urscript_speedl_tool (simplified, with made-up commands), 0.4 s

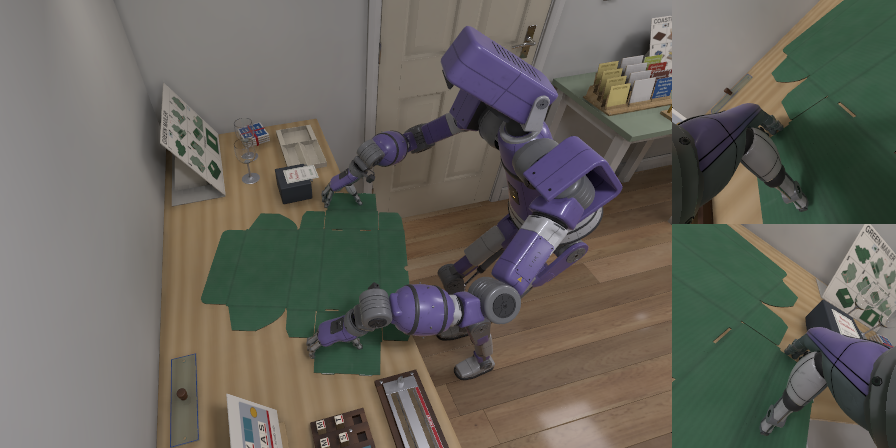R 2 1002 1090, 7 100 0, -100 7 4, 96, tips 15 -12 123, 21 106 124, 4 107 125, -13 107 122. L -22 1002 544, 6 100 0, 100 -6 -5, 96, tips 15 12 123, 21 -106 124, 4 -108 125, -13 -107 122. Base. Camera 1820, -2 71 70, 100 2 0

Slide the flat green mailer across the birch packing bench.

right: speedl(in_tool([-0.009, 0.004, 0.000, -0.01, -0.01, -0.25]), a=5)
right: rq_move(0)
right: set_thumb([0.000, 0.000, 0.000])
right: set_index([0.000, 0.000, 0.000])
right: set_middle([0.000, 0.000, 0.000])
right: set_ring([0.000, 0.000, 0.000])
left: speedl(in_tool([0.015, 0.129, 0.010, 0.01, 0.01, -0.25]), a=5)
left: rq_move(0)
left: set_thumb([0.000, 0.000, 0.000])
left: set_index([0.000, 0.000, 0.000])
left: set_middle([0.000, 0.005, 0.001])
left: set_ring([0.000, 0.000, 0.000])
set_base([0.000, 0.000, 0.000])
